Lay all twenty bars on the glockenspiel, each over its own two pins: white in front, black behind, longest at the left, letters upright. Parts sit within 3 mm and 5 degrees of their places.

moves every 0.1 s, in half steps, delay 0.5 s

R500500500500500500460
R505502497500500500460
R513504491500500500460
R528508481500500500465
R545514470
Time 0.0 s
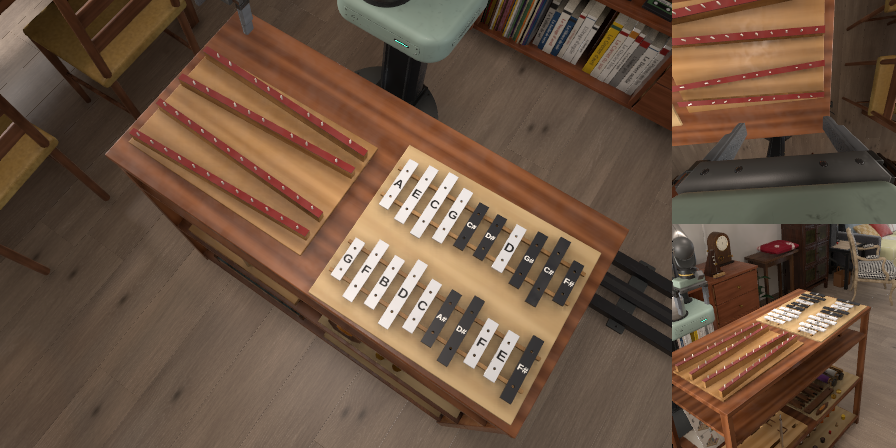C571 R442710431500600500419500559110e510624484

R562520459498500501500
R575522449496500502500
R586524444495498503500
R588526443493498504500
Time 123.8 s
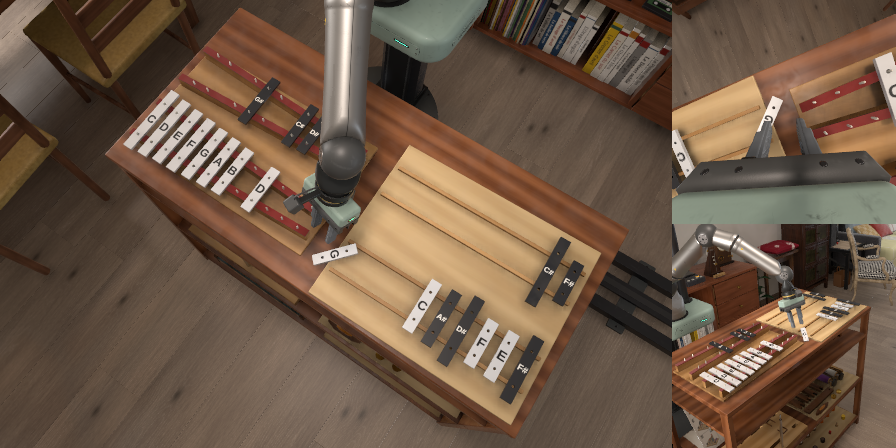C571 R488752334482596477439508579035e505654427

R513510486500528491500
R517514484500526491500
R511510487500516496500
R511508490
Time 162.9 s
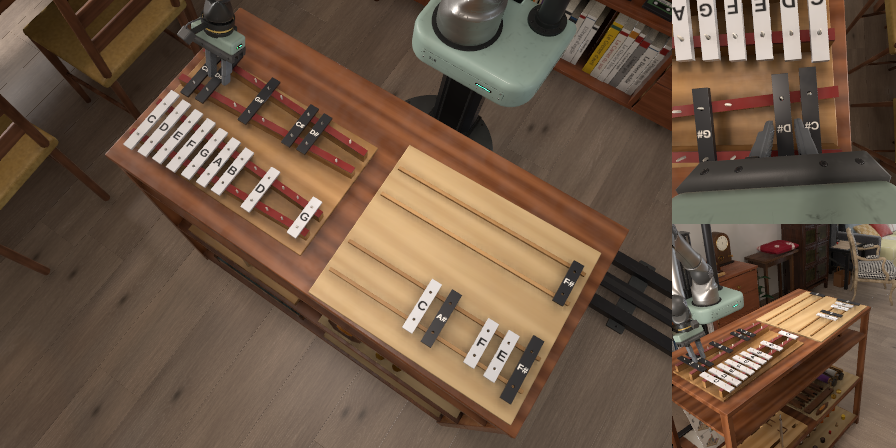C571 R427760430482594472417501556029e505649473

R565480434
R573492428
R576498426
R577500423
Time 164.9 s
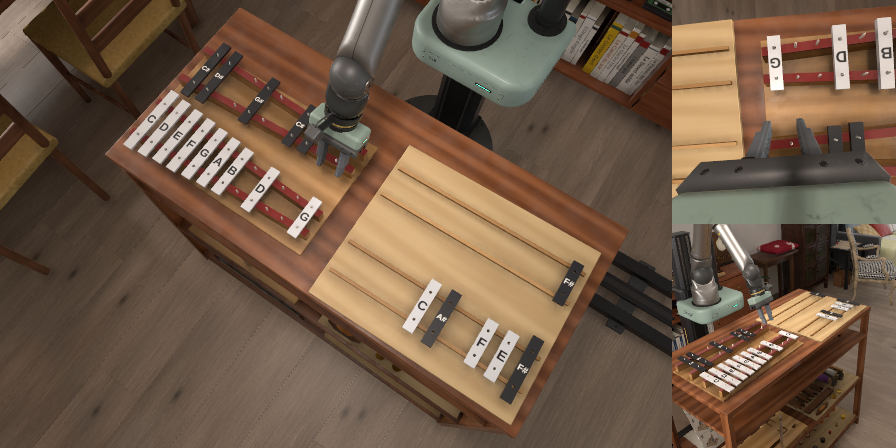C571 R493749365480594470417500556035e541631436

R576500424
R576500424
R578500425498500501500
R578500425
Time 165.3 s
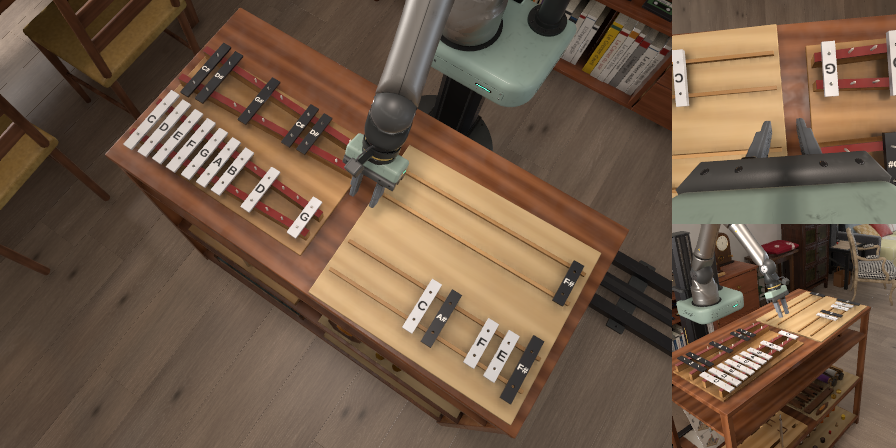C571 R510749348480593470417500556035e549633426

R576500426
R576500424498498501500
R577500423
R578500425
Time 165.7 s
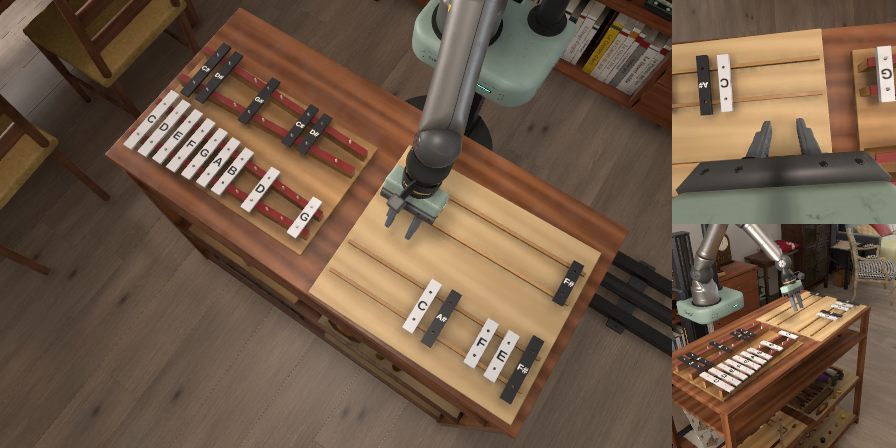C571 R527749332480593469417500556035e557636416

R578500425
R576500424498500501500
R576500424
R577500423
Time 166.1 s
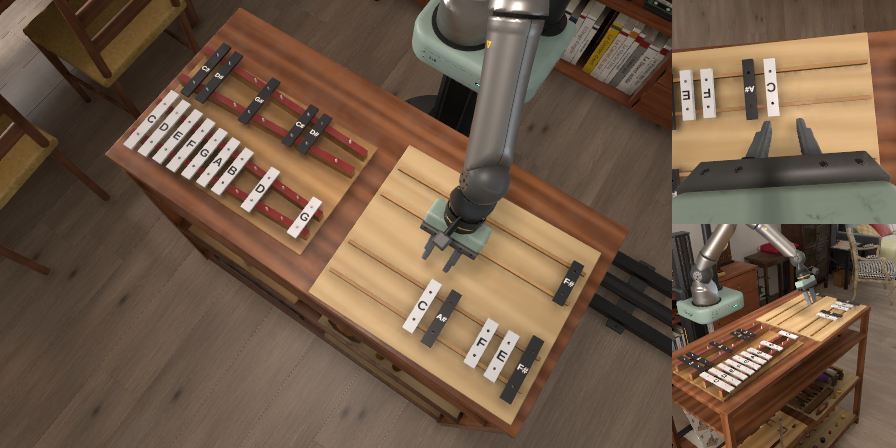C571 R544749315479593468417500556035e565642406

R576504424
R574508425
R562514434
R545522443
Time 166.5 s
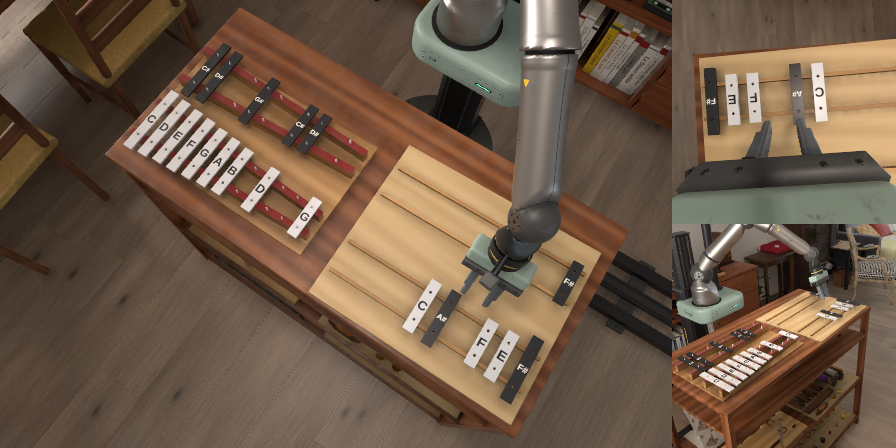C571 R562749298479592468417500556035e573651396

R526524459
R510520477
R502512490
R500508496
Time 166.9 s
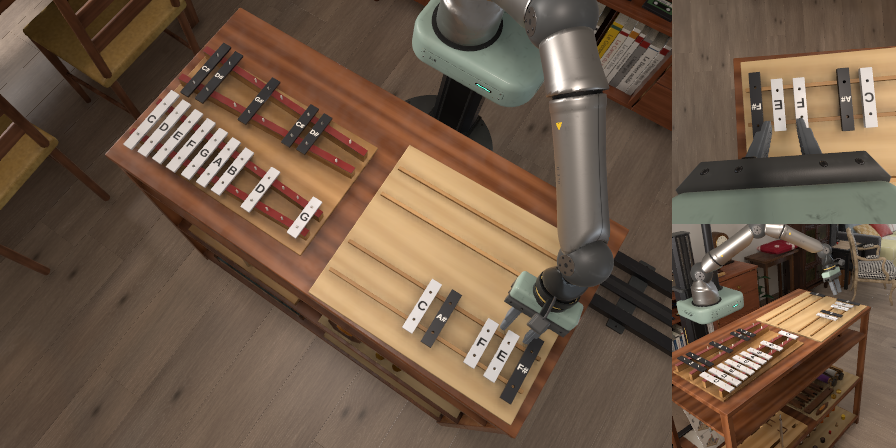C571 R578750281478592468417500556035e581665385

R499504498
hold
hold
R498506496
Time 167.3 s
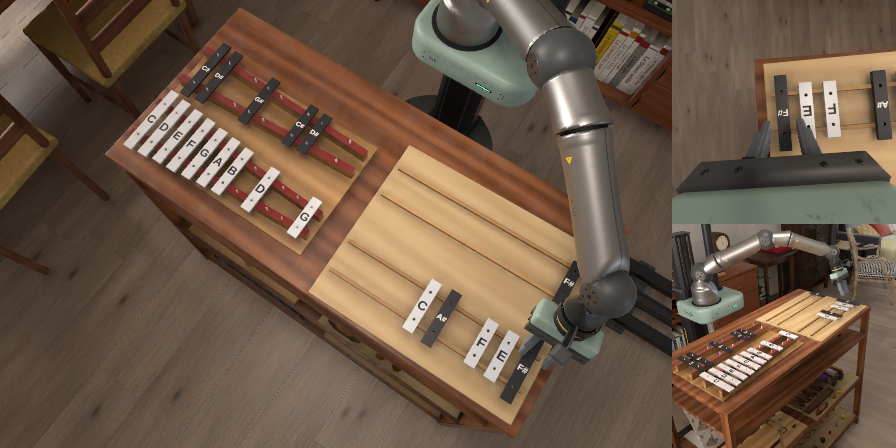C571 R585755272478592468417500556035e584679378

R496516493
R492530489
R487538484
R490538485
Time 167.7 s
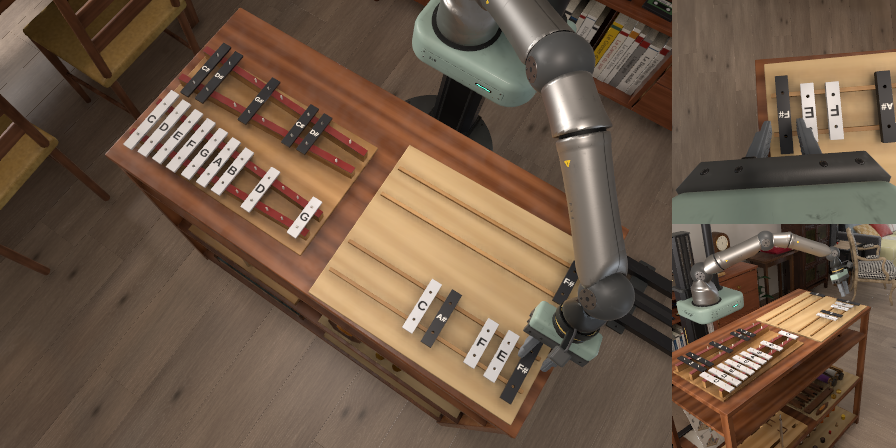C571 R585756272479592468417500555035e584680378

R492530489
R496518493
R498510496
hold
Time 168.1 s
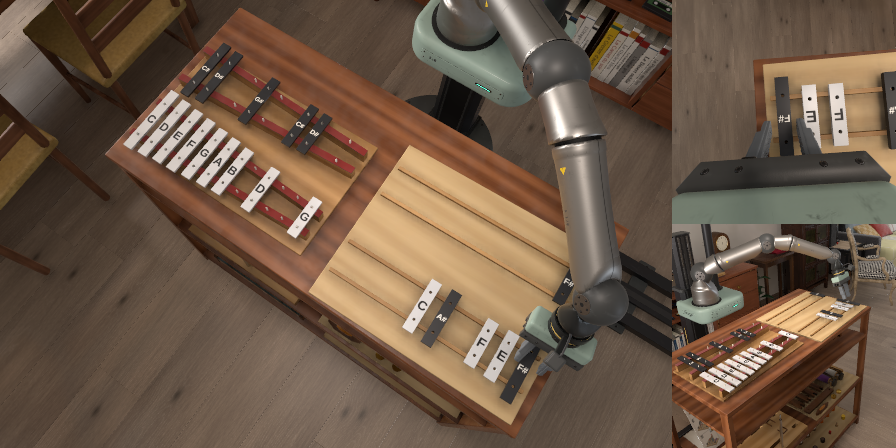C571 R584760270479592468417500555035e584683376

hold
R500500500500500500478
hold
hold
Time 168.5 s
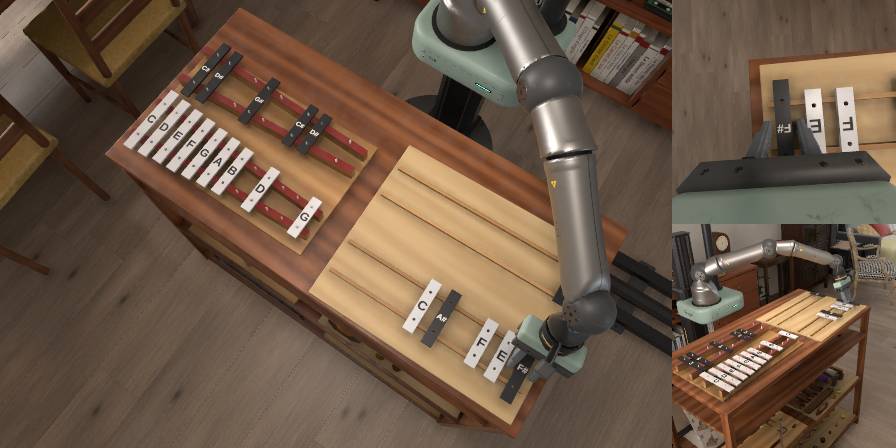C571 R582766268479592468417500555035e583690374

hold
hold
hold
R500490500
